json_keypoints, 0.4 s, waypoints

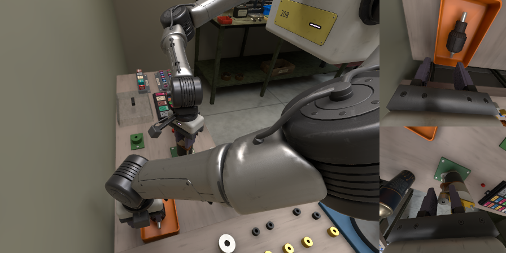R 439 90 164, 0 0 -100, 55 -83 0, 28. L 589 264 101, 0 0 -100, -100 4 0, 50. Base. Camera 542 468 591, -21 -69 -69, -96 27 3
{"right": {"points": [439.3, 89.9, 283.8, 426.0, 110.0, 163.8, 452.7, 69.9, 163.8]}, "left": {"points": [589.1, 264.3, 221.2, 553.8, 265.7, 101.3, 624.2, 262.9, 101.2]}, "base": [0.0, 0.0, 0.000]}

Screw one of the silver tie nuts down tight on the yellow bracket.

{"right": {"points": [431.1, 95.7, 283.7, 407.2, 99.8, 163.7, 454.7, 91.6, 163.7]}, "left": {"points": [589.3, 264.4, 221.6, 554.0, 265.8, 101.6, 624.3, 263.0, 101.6]}}
